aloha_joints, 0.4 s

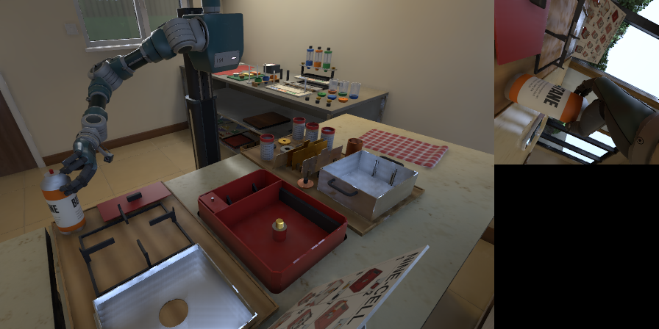R joints 121 137 -135 99 140 11 -154, 276 -705 900, 25 -92 -29, 97 26 -1, 58, tips 13 10 124, 24 83 125, 5 83 125, -10 43 56, -22 42 51. Torso joints 711. Base. Camera 1025 -724 1277, -64 58 -50, 68 73 -2
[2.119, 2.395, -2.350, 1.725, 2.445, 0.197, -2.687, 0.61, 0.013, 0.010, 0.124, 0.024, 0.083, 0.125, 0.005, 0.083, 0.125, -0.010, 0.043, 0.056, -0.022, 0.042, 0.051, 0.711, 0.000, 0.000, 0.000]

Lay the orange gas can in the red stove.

[2.037, 2.365, -2.306, 1.763, 2.484, 0.226, -2.664, 0.46, 0.021, 0.069, 0.101, 0.021, 0.052, 0.118, 0.005, 0.053, 0.115, -0.011, 0.043, 0.056, -0.022, 0.042, 0.051, 0.710, 0.000, 0.000, 0.000]
